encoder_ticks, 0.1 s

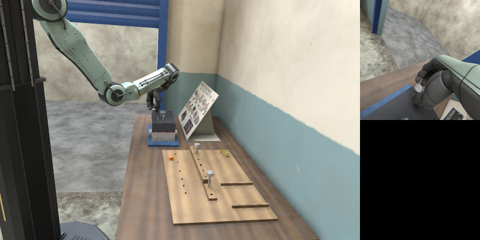R joints -54 30 81 38 -105 -75, 306 522 938, 0 0 -100, -78 63 0, 31, tips 20 31 148, 31 80 150, 8 81 149, -13 48 80. Torso joints 703. Base. Camera 748 -782 1343, -20 92 -32, 97 23 7
1434,2385,2972,2484,859,1193,31,20,31,148,31,80,150,8,81,149,-13,48,80,703,0,0,2048

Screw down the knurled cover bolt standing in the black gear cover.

1432,2390,2964,2484,853,1188,31,20,31,148,31,80,150,8,82,149,-13,48,80,703,0,0,2048
